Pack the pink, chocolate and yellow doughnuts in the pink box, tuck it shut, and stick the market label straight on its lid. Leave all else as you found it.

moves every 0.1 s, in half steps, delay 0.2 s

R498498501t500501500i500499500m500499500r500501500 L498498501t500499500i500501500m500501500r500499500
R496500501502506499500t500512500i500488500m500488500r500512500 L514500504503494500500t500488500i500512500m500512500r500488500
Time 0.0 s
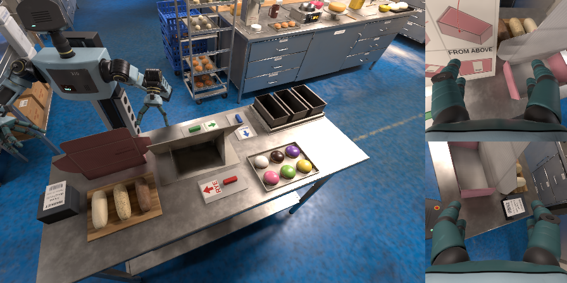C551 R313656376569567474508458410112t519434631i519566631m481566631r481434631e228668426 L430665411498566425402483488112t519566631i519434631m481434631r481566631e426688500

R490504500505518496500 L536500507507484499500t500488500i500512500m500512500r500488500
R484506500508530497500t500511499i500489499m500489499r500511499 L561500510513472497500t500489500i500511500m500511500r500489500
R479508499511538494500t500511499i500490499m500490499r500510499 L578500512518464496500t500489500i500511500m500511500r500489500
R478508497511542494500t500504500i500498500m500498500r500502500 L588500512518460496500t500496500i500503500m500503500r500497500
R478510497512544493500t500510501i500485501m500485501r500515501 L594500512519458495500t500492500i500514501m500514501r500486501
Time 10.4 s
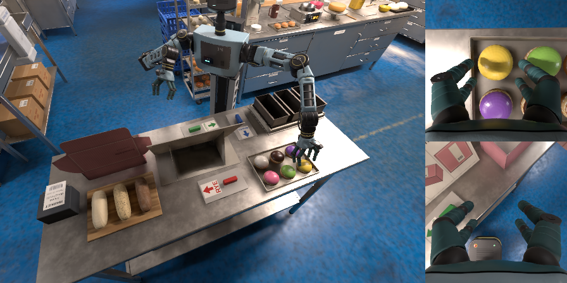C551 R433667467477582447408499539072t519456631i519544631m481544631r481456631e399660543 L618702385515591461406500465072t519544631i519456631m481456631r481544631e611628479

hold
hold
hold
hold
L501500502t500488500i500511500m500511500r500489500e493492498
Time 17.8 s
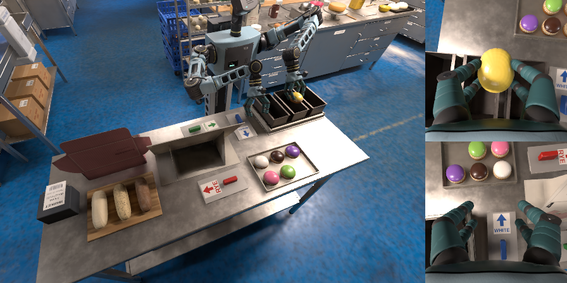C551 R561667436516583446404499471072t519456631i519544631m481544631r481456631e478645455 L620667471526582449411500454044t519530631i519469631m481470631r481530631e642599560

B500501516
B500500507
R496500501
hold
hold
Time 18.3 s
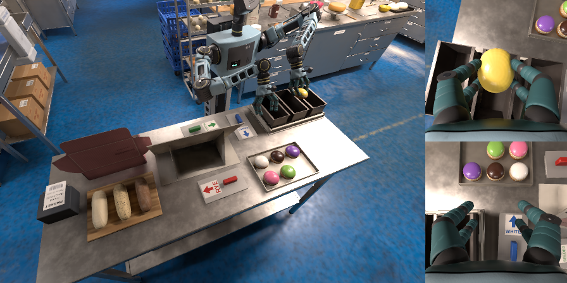C551 R571667439520583448407499464072t519456631i519544631m481544631r481456631e489645452 L627667479530582451415500448044t519530631i519469631m481470631r481530631e644599571

hold
R508516478503500500500 L519502534497502502500
R520536451504502502500 L539506566495506507500
R531556427507502502500 L559510596493508511500
R540564415508502504500 L571512612493510511500
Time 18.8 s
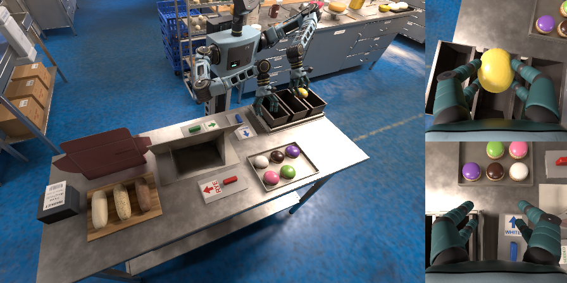C551 R571669436520583448407500464072t519456631i519544631m481544631r481456631e489645452 L628667481529582450414499448044t519530631i519469631m481470631r481530631e644600572

R542568408508502504500 L574514620493510511500
R541570406507502502500 L572516619492510512500
R536570407506502501500 L565516614493510513500e473756631
R533566413507502499500 L560518608494510512500e441742590
R527556425506502501500 L555516595496508508500
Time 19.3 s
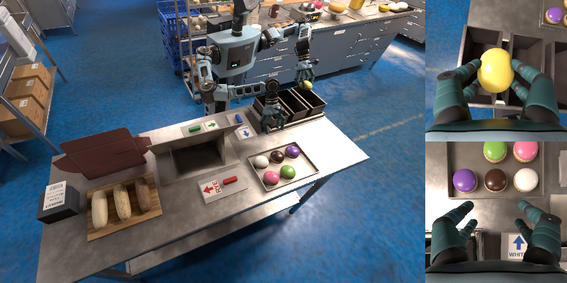C551 R580683418516587454406499466072t519456631i519544631m481544631r481456631e495649452 L644669504519580443411488455044t519530631i519469631m481470631r481530631e652627606

R520542441 L542514576499506506500
R511524463502500499500 L526508549
hold
R499502496499500498500
hold
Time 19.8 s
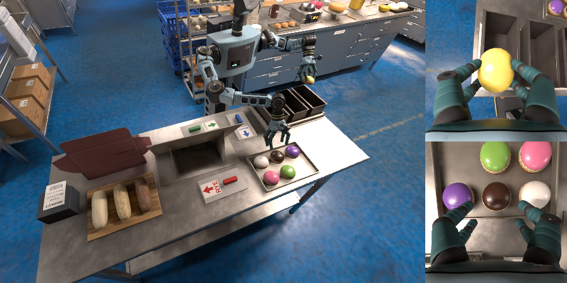C551 R585693405514590458406500467072t519456631i519544631m481544631r481456631e505651455 L653672520510579439410481461044t519530631i519469631m481470631r481530631e640666620

hold
R502518486503500500500
R507540474506498501500
R510554467
R509558470503500500500
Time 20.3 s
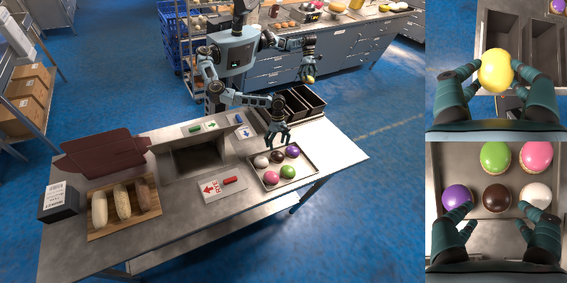C551 R586695403514590458406500467072t519456631i519544631m481544631r481456631e506651455 L654672521511579440410482460044t519530631i519469631m481470631r481530631e639666620

R506554475
R505548481
R501532489
hold
hold
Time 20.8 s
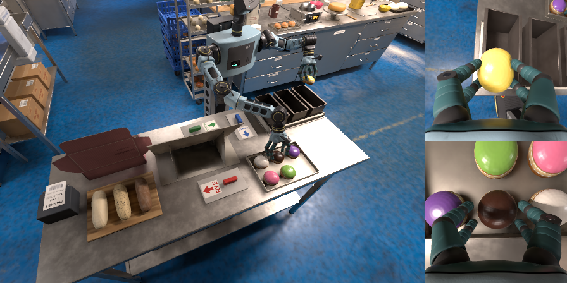C551 R588706397514591460406500467072t519456631i519544631m481544631r481456631e513654458 L654672521511579440410482460044t519530631i519469631m481470631r481530631e639666620

hold
Rt500506500i500495500m500495500r500505500
Rt500501500i500498500m500498500r500502500
Rt500504500i500493500m500493500r500507500
Rt500504500i500493500m500493500r500507500
hold
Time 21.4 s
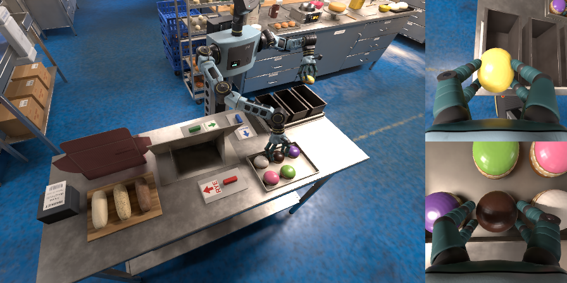C551 R588708397514591460406500467066t519459631i519541631m481542631r481458631e514654458 L654672521511579440410482460044t519530631i519469631m481470631r481530631e639666620

Rt500505499i500494499m500493499r500506499
R497500500t500505499i500494499m500493499r500506499
Rt500505499i500494499m500493499r500507499
Rt500505501i500494500m500494500r500507500
Rt500505501m500494500 Le500522487
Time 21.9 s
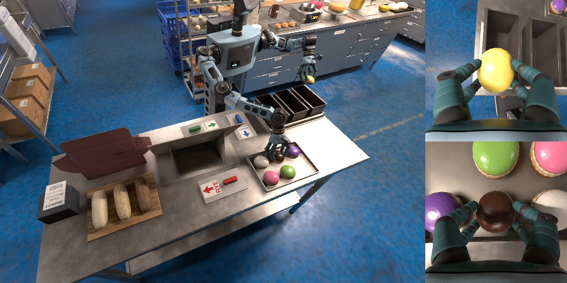C551 R588708397514591460406500467054t519464630i519534631m481535631r481465631e514654458 L654672521511579440410482460044t519530631i519469631m481470631r481530631e639666620

Rt500504500i500495500m500494500r500506500 Le495544474
Rt500504499i500495499 L498498501e493562459
Le490570449
R498498501t500502500i500498500m500498500r500503500 L496498498e488578436
R498474501 L482498474e510526454
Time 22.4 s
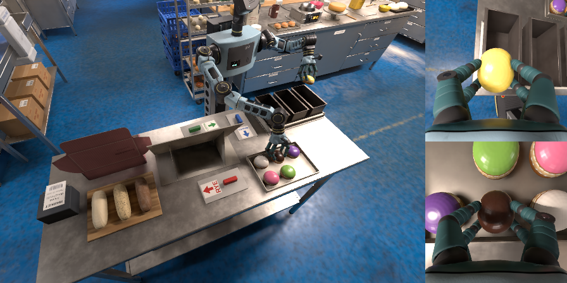C551 R588707397514591460406500467044t519469631i519530631m481530631r481470631e514654458 L654672521511579440410482460044t519530631i519469631m481470631r481530631e639670618

R497444502r500502500 L465498443e537476466
R489414506499498498500t500501500 L452498413500498497500e562432466
R480400516r500501500 L441498396500498497500e573416444
R456406535498494497500m500499500 L437500389502496496500e565440408
R431418555496490495500i500499500 L435500386e541484368
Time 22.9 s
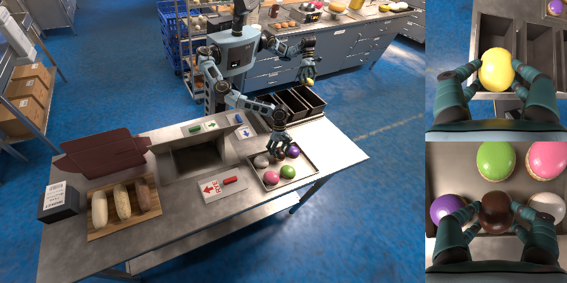C551 R588700397514590460406500467044t519470631i519530631m481530631r481470631e513652457 L650672513511580440410483460044t519530631i519469631m481470631r481530631e643674607

R409434572494486492500 L427498385500496497500e515520342
R397444582495486491500 L416494388500498497500e495526336
R392450586495484491500 L407490395501498494500e479520338
R393452587497484492500 L399486404501498494500e472502349
R394452589497484492500 L390486413e474474365
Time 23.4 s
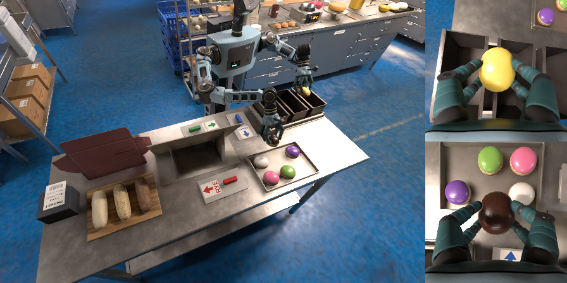C551 R575683408522588457409503460044t519470631i519530631m481530631r481470631e490649452 L636673489515581443411486457044t519530631i519469631m481470631r481530631e651670580

R396450588497484492500 L385484423500498497500e480444378
R397452586495486494500 L386484430500498497500e480428391
R402456583495486494500 L390484439502496496500e472426397
R416462571495488494500 L405486451e469434415
R432468559498490494500 L422488460502498499500e471448434
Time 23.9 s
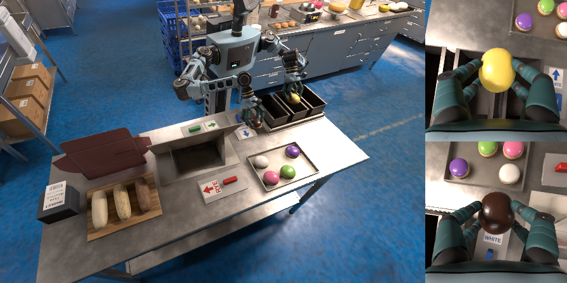C551 R553673426533584456414507449044t519470631i519530631m481530631r481470631e461647457 L614670470519581445411490455044t519530631i519469631m481470631r481530631e646663551

R457478539500492497500 L450492476e478466459
L476496489
R496496508501498502500
hold
hold
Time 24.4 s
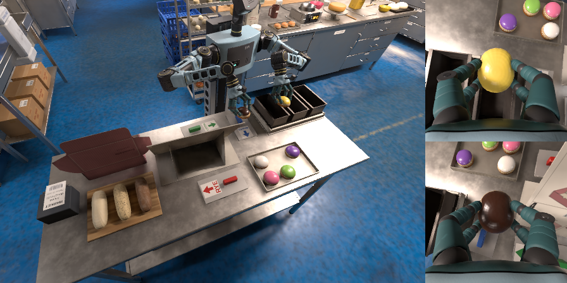C551 R539667437539581456418509443044t519470631i519530631m481530631r481470631e445642467 L598668462521582446412492453044t519530631i519469631m481470631r481530631e640653537

hold
hold
R501498504 L501498504
hold
hold
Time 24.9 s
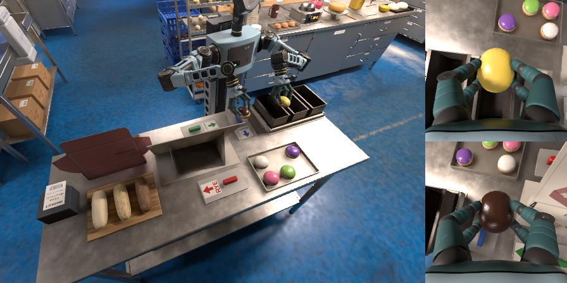C551 R539667437539581456418508443044t519470631i519530631m481530631r481470631e445642467 L598668461521582446412492454044t519530631i519469631m481470631r481530631e640653537

R501496504 L501498504
hold
hold
hold
B500499500
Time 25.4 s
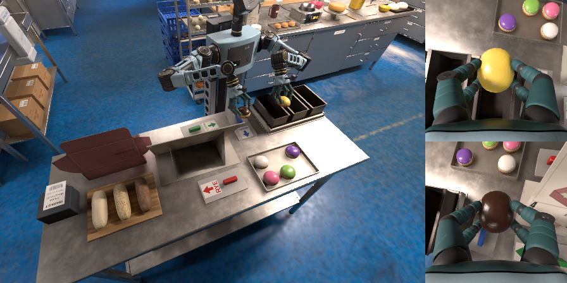C551 R540666438539581456418508443044t519470631i519530631m481530631r481470631e445642467 L598668462521582446412492454044t519530631i519469631m481470631r481530631e640653538

B499496500
B497491499
B494485498
B492478497
B491472496
B489467495
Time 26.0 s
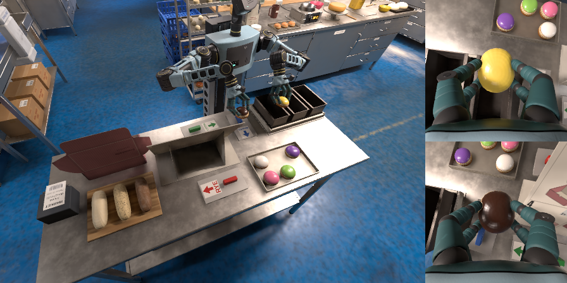C551 R537666437538581456418508444044t519470631i519530631m481530631r481470631e441642466 L595668461520582446412491454044t519530631i519469631m481470631r481530631e637653537

B487463495
B485458494
B484453493
B482448493
B481445492
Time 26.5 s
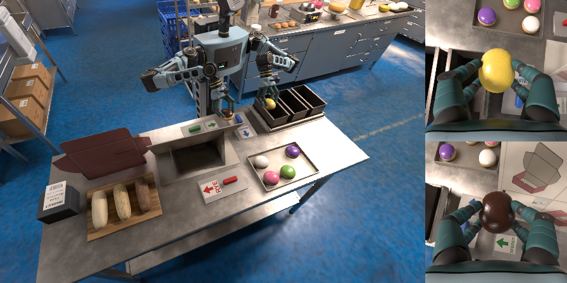C551 R516666433538581456417508445044t519470631i519530631m481530631r481470631e421642464 L575668456519582446411491455044t519530631i519469631m481470631r481530631e618653531

B479441492
B478438491
B478435491
B477434491
B476432491
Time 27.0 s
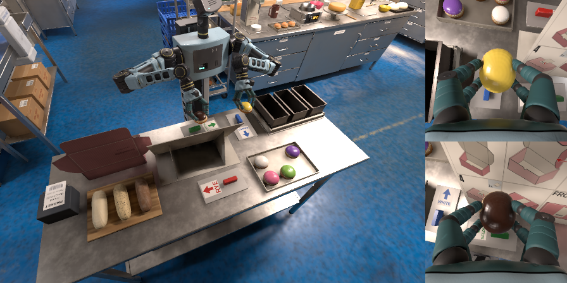C551 R481666427536581455415508447044t519470631i519530631m481530631r481470631e388642461 L541668448518582445410491458044t519530631i519469631m481470631r481530631e586653522

B475430490
B476429490
B476429490
B475430490
B475431490
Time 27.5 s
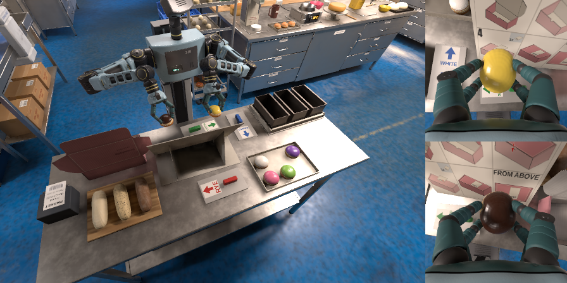C551 R439666421535581453414508450044t519470631i519530631m481530631r481470631e347642458 L500668440516582444408492461044t519530631i519469631m481470631r481530631e548653512

B476432490
B477433491
B478436491
B479439491
B480441492
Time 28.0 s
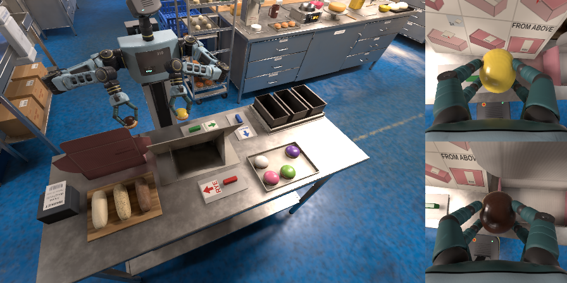C551 R397666417533581452412508453044t519470631i519530631m481530631r481470631e306642457 L458668434514582444407492464044t519530631i519469631m481470631r481530631e509653504

B481445493
B482449493
B483453493
B485458494
B487463495
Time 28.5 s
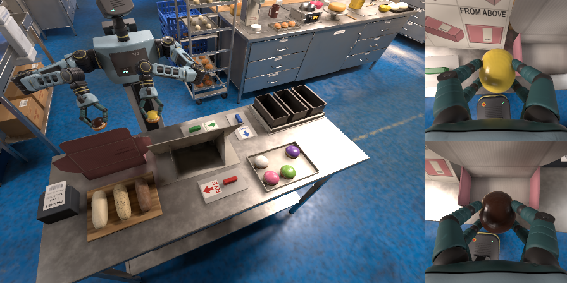C551 R362666414532581451411509456044t519470631i519530631m481530631r481470631e273642457 L423668429513582444406492467044t519530631i519469631m481470631r481530631e476653498

B489468495
B491473496
B493479497
B495485498
B497491499
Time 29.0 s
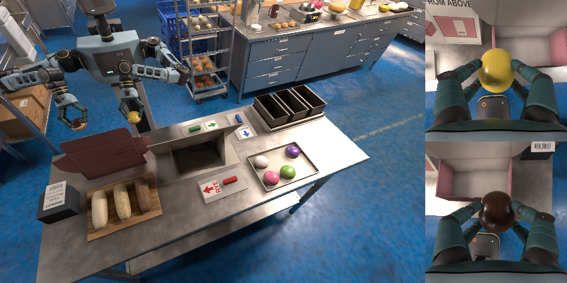C551 R339666413531581451410509458044t519470631i519530631m481530631r481470631e251642457 L401668427511582443405492469044t519530631i519469631m481470631r481530631e455653495

hold
hold
hold
hold
hold
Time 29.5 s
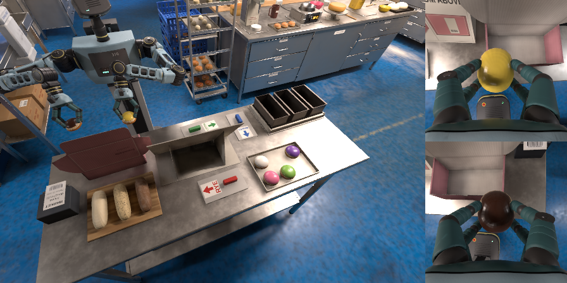C551 R335666413531581451410508458044t519470631i519530631m481530631r481470631e247642457 L397668427511582443405492469044t519530631i519469631m481470631r481530631e451653495

L496514472503496495500
L494530438507492489500
L493548404510488484500
L489556389511486481500
L489564386509486480500
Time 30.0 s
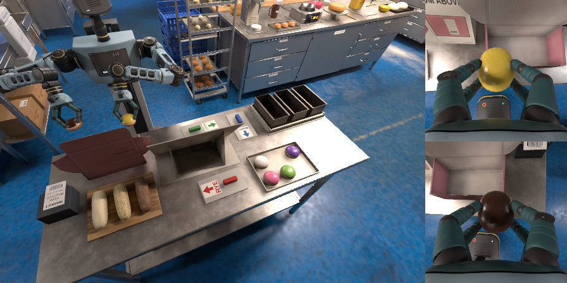C551 R335666413531581450410508458044t519470631i519530631m481530631r481470631e246642458 L396670423514582445406494467044t519530631i519469631m481470631r481530631e448652492

L491572392509488483500
L498588410508492488500
L505602432509496495500
L509604457508498501500
L512596473505500503500
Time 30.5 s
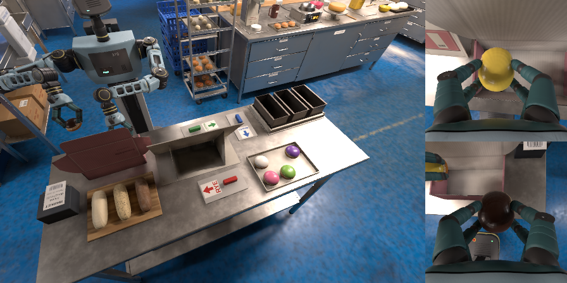C551 R334666413530581451410508458044t519470631i519530631m481530631r481470631e246642458 L394685399530585456410510459044t519530631i519469631m481470631r481530631e427650481

L509578485
L507564492
L502538496
L503518500498500501500
hold
